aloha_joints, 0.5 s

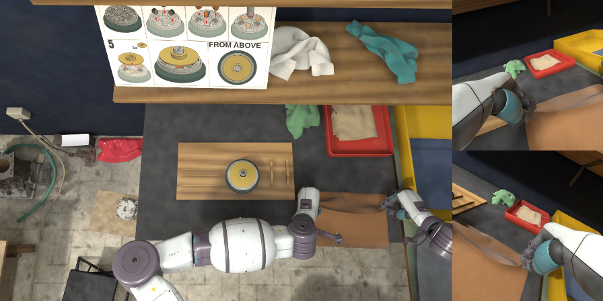R joints 113 58 -108 121 44 -50 73, 663 -155 80, -2 13 -99, 98 20 1, 0, tips 21 51 153, 33 62 155, 6 64 154. L joints 89 56 -84 130 29 -69 99, 622 102 81, 7 -32 -94, -98 -18 -1, 0, tips 20 -50 154, 30 -64 155, 6 -61 155. Torso joints 452. Base. Camera 458 383 1209, 25 5 -97, 19 -98 0
[1.549, 0.971, -1.470, 2.267, 0.506, -1.204, 1.735, 0.00, 0.020, -0.050, 0.154, 0.030, -0.064, 0.155, 0.006, -0.061, 0.155, 1.975, 1.004, -1.884, 2.117, 0.761, -0.872, 1.280, 0.00, 0.021, 0.051, 0.153, 0.033, 0.062, 0.155, 0.006, 0.064, 0.154, 0.452, 0.000, 0.000, 0.000]

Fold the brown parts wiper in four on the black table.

[1.473, 0.954, -1.597, 2.411, 0.065, -1.356, 1.725, 0.00, 0.024, -0.073, 0.145, 0.029, -0.047, 0.148, 0.007, -0.055, 0.151, 1.824, 1.123, -1.883, 2.310, 0.256, -0.898, 1.473, 0.00, 0.024, 0.073, 0.145, 0.029, 0.046, 0.148, 0.006, 0.058, 0.151, 0.451, 0.000, 0.000, 0.000]
